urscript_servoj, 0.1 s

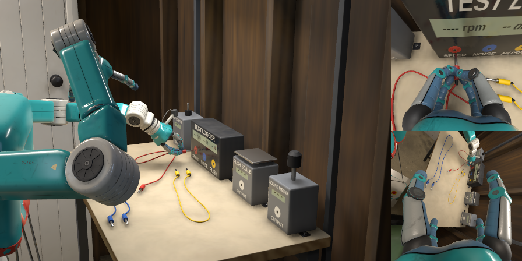R joints 84 55 -17 127 105 -82 104, 322 -81 396, 25 74 -62, 97 -18 18, 126, tips 0 -73 123, 72 0 123, 0 72 123, -72 0 123. L joints 33 71 -29 93 -132 51 -6, 602 503 59, 73 10 -67, 57 -64 52, 3, tips 0 2 120, 6 0 123, 0 -15 122, -14 0 121. Torso joints 382. Base. Camera 295 -1260 632, 19 94 -27, 98 -20 0
servoj([1.4629, 0.9597, -0.2945, 2.2188, 1.8388, -1.4365, 1.8200]) # right
rq_move(0) # right
set_thumb([0.000, -0.073, 0.123]) # right
set_index([0.072, 0.000, 0.123]) # right
set_middle([0.000, 0.072, 0.123]) # right
set_ring([-0.072, 0.000, 0.123]) # right
servoj([0.5789, 1.2424, -0.5140, 1.6205, -2.3101, 0.8840, -0.1000]) # left
rq_move(249) # left
set_thumb([0.000, 0.002, 0.120]) # left
set_index([0.006, 0.000, 0.123]) # left
set_middle([0.000, -0.015, 0.122]) # left
set_ring([-0.014, 0.000, 0.121]) # left
set_torso([0.382])
set_base([0.000, 0.000, 0.0000])

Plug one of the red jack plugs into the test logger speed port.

servoj([0.6051, 1.2226, -0.5250, 1.5792, -2.3042, 0.8800, -0.1251]) # left
rq_move(255) # left
set_thumb([0.000, -0.015, 0.107]) # left
set_index([-0.023, 0.000, 0.098]) # left
set_middle([0.002, 0.013, 0.102]) # left
set_ring([0.012, -0.002, 0.103]) # left
set_base([0.000, 0.000, 0.0001])
